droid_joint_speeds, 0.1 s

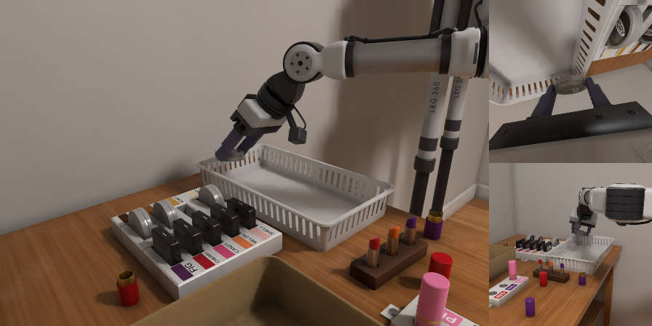R joints -24 91 93 98 -87 -47 11, 766 -353 86, 22 -60 -77, 98 12 18, 57. Torso joints 573. Camera 1246 111 316, -69 -63 -36, -66 75 -3

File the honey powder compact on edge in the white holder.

[0.18, 0.34, 0.19, -0.16, 0.41, -0.12, 1.25, 0.53, 0.009]
